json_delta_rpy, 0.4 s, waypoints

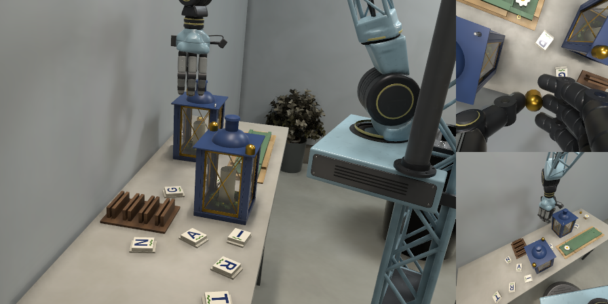R 623 79 301, -2 4 -100, -58 82 5, 20, tips 0 -20 176, 30 16 177, 0 23 179, -30 16 177. Camera -131 1209 651, 44 -81 -38, -87 -50 7

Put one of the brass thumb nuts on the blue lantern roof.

{"arm": {"position": {"x": -13.1, "y": -117.2, "z": 6.2}, "rotation": {"roll": 0.0, "pitch": 0.6, "yaw": -1.4}, "grip": 0.04, "thumb": {"thumb_x": 0.0, "thumb_y": 5.0, "thumb_z": -1.8}, "index": {"index_x": 0.0, "index_y": -0.1, "index_z": 0.1}, "middle": {"middle_x": 0.0, "middle_y": -9.5, "middle_z": -2.9}, "ring": {"ring_x": 0.0, "ring_y": -0.5, "ring_z": 0.0}}}
